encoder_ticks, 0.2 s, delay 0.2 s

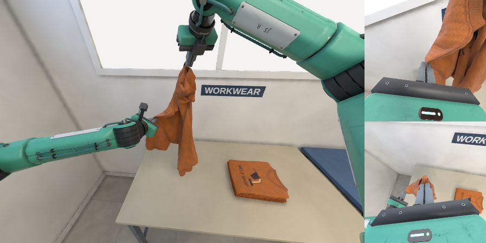R joints 120 24 -78 87 -94 89 -129, 646 -43 816, 62 16 -77, 26 -97 1, 2. L joints 85 46 -86 124 20 -66 52, 655 124 557, 92 -22 -33, -35 -84 -41, 2. Torso joints 874. Base. Head -2 33. Camera 146 -2 884, 83 -3 -55, -3 -100 0
3415,2318,1155,3040,976,3065,577,2,3017,2576,1075,3460,2272,1293,2644,2,874,0,0,2048,2028,2427

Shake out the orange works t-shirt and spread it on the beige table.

3413,2332,1157,3048,977,3065,570,0,3151,2619,1052,3439,2518,1323,2414,0,874,0,0,2048,2028,2427
